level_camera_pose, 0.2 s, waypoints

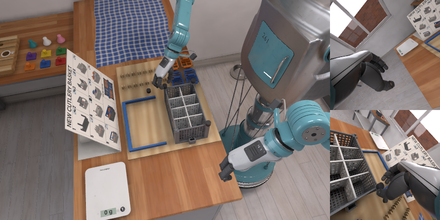R -44 882 741, 0 100 1, -75 1 -66, 29, tips 15 25 124, 21 69 125, 4 69 125. L 155 634 239, 0 100 0, 95 0 33, 40, tips 15 -19 124, 21 -74 125, 4 -74 125. Base. Camera 1027, -4 83 56, 100 5 0
R489721435500600501425501434029t500500500i500500500m500500500 L539658310500600500595500533040t500500500i500500500m500500500 B500500500

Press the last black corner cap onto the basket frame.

R482718440500600501425501434029i500499500m501500500
